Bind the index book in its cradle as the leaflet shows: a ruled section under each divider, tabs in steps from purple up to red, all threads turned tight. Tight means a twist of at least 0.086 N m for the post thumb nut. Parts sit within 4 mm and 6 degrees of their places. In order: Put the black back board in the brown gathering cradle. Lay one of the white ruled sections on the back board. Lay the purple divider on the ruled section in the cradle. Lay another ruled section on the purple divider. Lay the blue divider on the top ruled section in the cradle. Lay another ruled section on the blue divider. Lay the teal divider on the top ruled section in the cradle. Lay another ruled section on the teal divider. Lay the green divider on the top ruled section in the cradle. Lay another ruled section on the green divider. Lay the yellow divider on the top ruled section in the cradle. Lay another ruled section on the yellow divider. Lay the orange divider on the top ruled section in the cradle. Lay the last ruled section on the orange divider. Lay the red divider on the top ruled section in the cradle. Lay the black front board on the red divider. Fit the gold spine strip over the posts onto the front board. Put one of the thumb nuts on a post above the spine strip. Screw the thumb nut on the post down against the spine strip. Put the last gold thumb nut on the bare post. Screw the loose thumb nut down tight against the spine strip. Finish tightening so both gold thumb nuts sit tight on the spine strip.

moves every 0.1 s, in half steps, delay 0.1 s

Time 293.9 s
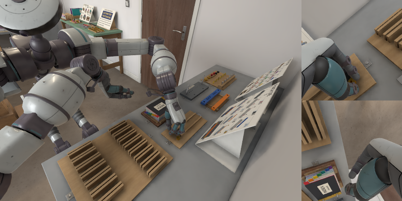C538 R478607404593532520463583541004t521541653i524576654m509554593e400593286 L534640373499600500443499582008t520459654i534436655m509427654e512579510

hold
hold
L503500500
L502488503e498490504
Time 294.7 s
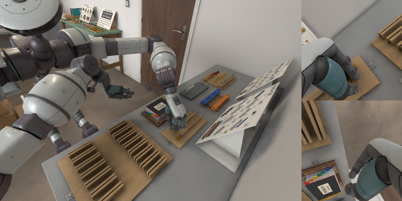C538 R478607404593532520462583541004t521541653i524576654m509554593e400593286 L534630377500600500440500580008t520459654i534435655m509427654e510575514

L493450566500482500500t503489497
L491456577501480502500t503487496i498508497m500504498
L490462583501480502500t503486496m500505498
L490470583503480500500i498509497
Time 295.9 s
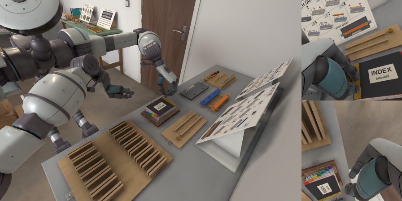C538 R478608404593532520462583541004t521541653i524576654m509554593e400593286 L528620427500600499411501546007t520459654i534437655m508426654e482575553

L499504508t503490498
Lm500505498
hold
hold
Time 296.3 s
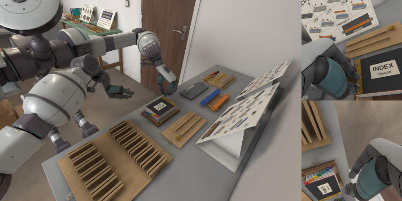C538 R478608404593532520462583541004t521541653i524576654m509554593e400593286 L527621428500600500411500546007t521458654i534436655m509426654e481575554

L500504500
L499508498
L498510497
L497512495
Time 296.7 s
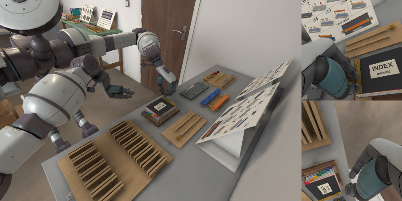C538 R478608404593532520462583541004t521541653i524576654m509554593e400593286 L527622428500600500411500546007t521458654i534436655m508426654e482575554

L498510497
L499506498
L500504500500504500500
L500504500500508500500
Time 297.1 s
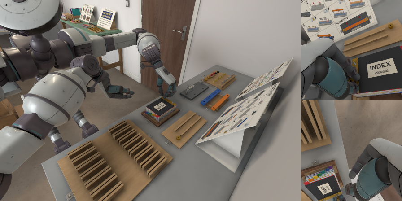C538 R478608404593532520462583541004t521541653i524576654m509554593e400593286 L527624427500600500412500547007t521459654i534436655m508426654e482576554

L501504502500510500500
L501504502500512500500
L498504501500516500500
L500504500500518500500t502489497i499506497
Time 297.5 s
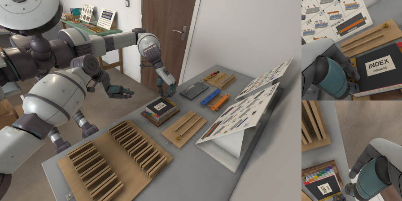C538 R478608404593532520462583541004t521541653i524576654m509554593e400593286 L527624427500600500416500554007t521459654i534436655m508426654e481576555

L500506500500518500500t502488497i498507497m500506498
L500506500500518500500t502487496m500506497
L500504500500516500500t502489497i498505498m500505498
L501504502500514500500t502487497i498506498m500505498
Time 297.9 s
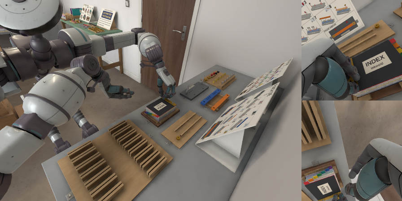C538 R478608404593532520462583541004t521541653i524576654m509554593e400593286 L527625427500600500425500566006t521458654i534437655m508427654e478576557

Lm500506498
Lt502487496
L500504500i498507497
hold
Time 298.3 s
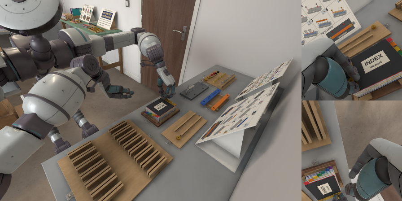C538 R478608404593532520462583541004t521541653i524576654m509554593e400593286 L527625427500600500427500568006t521458654i534437655m508427654e478576557

hold
L500502500
Lt501491498i499504499m500505498
L500500500t500497499i500501499m500502499
Lt500501500i500500499m500499500
Li500499500
L500500500t500501500m500499500
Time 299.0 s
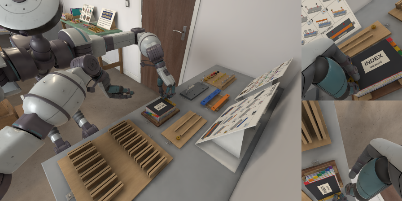C538 R478608404593532520462583541004t521541653i524576654m509554593e400593286 L527625427500600500427500568009t521460654i534436655m508425654e478576557

Li499499500m500499500
Lt500503500i499497500m500497500
Lt500506500i500489501m500493500
Lt501508499i500484500m500488499
Li499482499m501491500
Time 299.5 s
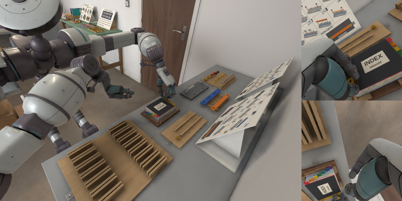C538 R478608404593532520462583541004t521541653i524576654m509554593e400593286 L526625427500600500427500568015t521463654i534432655m508422654e478576557

Lt500502500i500490499m501496500
Li500496500m500501501
Lm500503500
Lm500503500
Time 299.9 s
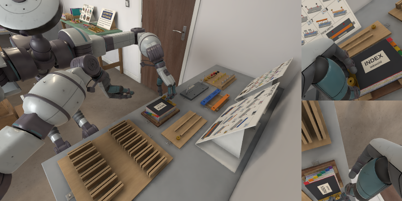C538 R478608404593532520462583541004t521541653i524576654m509554593e400593286 L527625427500600500427500568032t521468653i533416654m509414655e478576557

Li500501500
hold
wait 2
L501504502
L503508500
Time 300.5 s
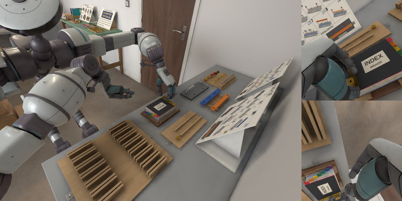C538 R478608404593532520462583541004t521541653i524576654m509554593e400593286 L527625427500600500427500568030t521467654i533417654m509417654e478576557

L503508500
hold
L500504500
hold
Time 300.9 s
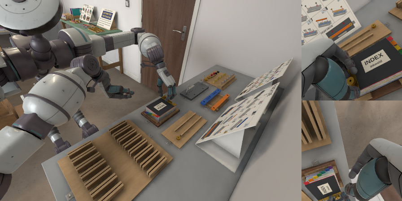C538 R478608404593532520462583541004t521541653i524576654m509554593e400593286 L527626427500600500427500568030t521467654i533418654m509417654e478576557

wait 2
Li501499500
Li501499501
hold
Li500498501
hold
L500506500
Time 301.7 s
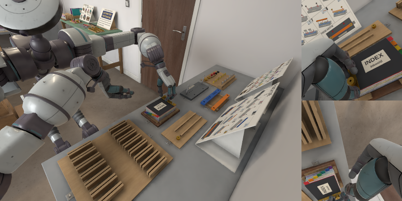C538 R478608404593532520462583541004t521541653i524576654m509554593e400593286 L527626427501600500427501568030t521467654i534418655m509417654e478576557

L500508500
hold
L498510501i500497500
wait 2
L500508500
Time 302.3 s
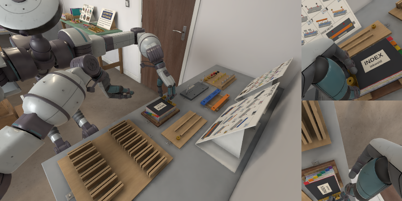C538 R478607404593532520462583541004t521541653i524576654m509554593e400593286 L527626427501600499427501568030t521467654i533417654m509417654e477576557

L500506500i501498501
L500500500
L500496500
hold
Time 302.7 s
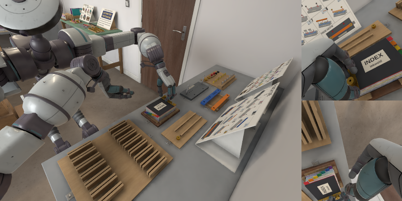C538 R478608404593532520462583541004t521541653i524576654m509554593e400593286 L527626428501600500427501568031t521467654i534416655m509417654e478576557

L500498500i500501500
hold
hold
Lt500496499i500504499m500502500
L500500500500498500500t500494499i500507499m500505500
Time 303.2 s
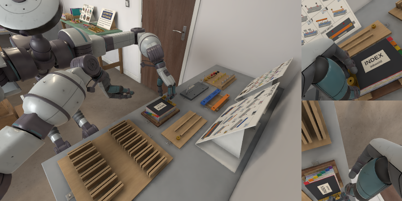C538 R478608404593532520462583541004t521541653i524576654m509554593e400593286 L527626428500600500427500568029t521467653i534417655m509417654e478576557

Lt500495500
Lt500497500m500505500
Lt500497500i500504500m500505500
Lt500496500m500505500
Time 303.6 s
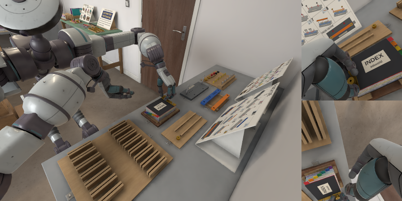C538 R478608404593532520462583541004t521541653i524576654m509554593e400593286 L527626428500600500426500567019t521462653i534423654m509422654e478576557

Li500503500m500505500
L500500500500502500500t500501500i499504500m500505500
Lm500500499
L500500500i500504501
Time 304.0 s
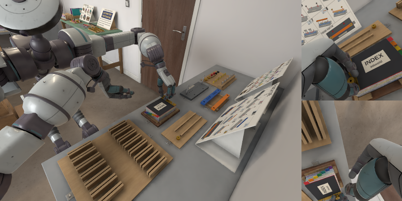C538 R478608404593532520462583541004t521541653i524576654m509554593e400593286 L527626428500600500427500568013t521461653i534427654m509426655e478576557

Li500504500m500499499
Li500505500
L500500500500506500500t500499500i500502499
L500500500500532500500t501495499i499502499m500502499
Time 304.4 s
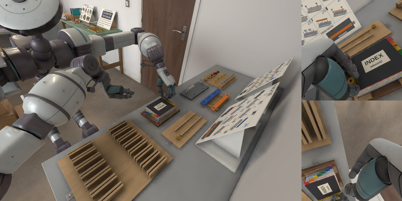C538 R478608404593532520462583541004t521541653i524576654m509554593e400593286 L527626427500600500428500569012t521461653i534432655m509425654e478576557

L500500503501558502500t501491498i499503498m500503499
L500500503500570503500t501493498i499503499
L501500502498572501500t500493499i499504499m499504499
L501500502498572501500t500493498i499505498
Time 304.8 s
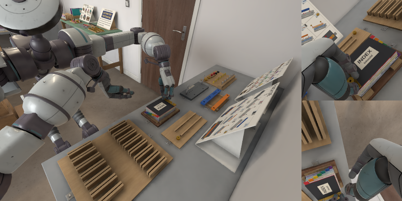C538 R478608404593532520462583541004t521541653i524576654m509554593e400593286 L527626428500600501468500595010t522459653i533432654m509426654e477575558

L501500502500576500500t500492498m500505498
L503500500501580502500t500491497i499506498
L503500500501584502500
Re499500498 L503500500501590502500e557494442
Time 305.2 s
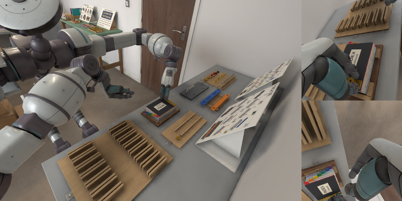C538 R478608404593532520462583541004t521541653i524576654m509554593e400593286 L527626428501600500527500596009t522459653i534432654m509426654e485576551

L503500500501596502500i499505498
L504498499501612502500
L505498497502606503500
L502498496504598502500
